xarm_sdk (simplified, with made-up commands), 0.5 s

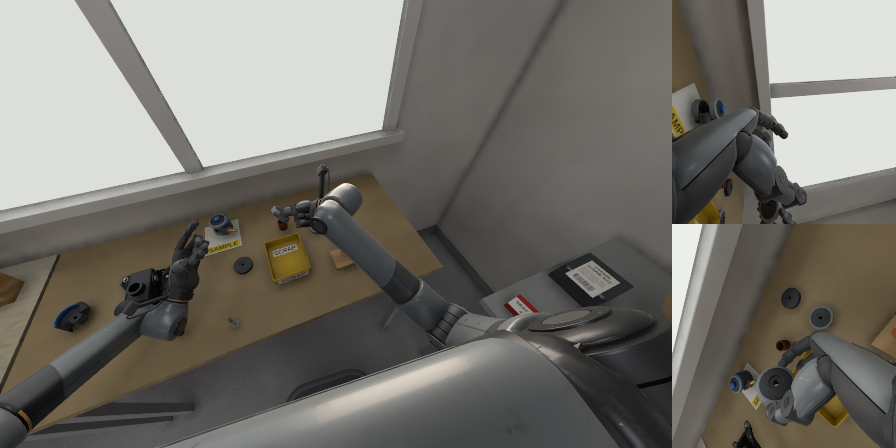R 579 9 166, 27 93 -25, 44 -35 -83, 36, tips 16 10 124, 27 80 125, 6 45 64, -13 42 57. L 531 225 199, 25 -77 59, -97 -23 11, 51, tips 17 0 124, 28 -92 125, 6 -44 75, -13 -40 67. Base. Camera 123 -20 664, 60 -17 -78, -27 -96 0
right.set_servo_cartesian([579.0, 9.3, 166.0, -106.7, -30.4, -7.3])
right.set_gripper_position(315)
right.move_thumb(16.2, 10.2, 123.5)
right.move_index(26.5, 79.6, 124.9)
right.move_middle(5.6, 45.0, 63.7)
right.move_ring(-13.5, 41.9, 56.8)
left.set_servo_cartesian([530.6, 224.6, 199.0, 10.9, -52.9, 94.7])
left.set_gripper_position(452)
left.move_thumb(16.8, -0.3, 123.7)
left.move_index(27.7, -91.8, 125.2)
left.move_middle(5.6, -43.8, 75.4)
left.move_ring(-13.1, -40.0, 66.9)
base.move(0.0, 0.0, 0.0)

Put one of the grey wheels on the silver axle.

right.set_servo_cartesian([559.2, 107.4, 208.5, -87.0, -19.7, -15.8])
right.set_gripper_position(181)
right.move_thumb(18.6, 24.2, 122.5)
right.move_index(25.6, 66.0, 122.8)
right.move_middle(5.6, 45.1, 63.7)
right.move_ring(-13.3, 41.6, 56.9)
left.set_servo_cartesian([530.6, 224.4, 199.1, 10.9, -52.9, 94.6])
left.set_gripper_position(451)
left.move_thumb(17.0, -0.8, 123.5)
left.move_index(27.7, -92.8, 124.9)
left.move_middle(5.6, -43.0, 74.9)
left.move_ring(-13.1, -39.9, 66.2)
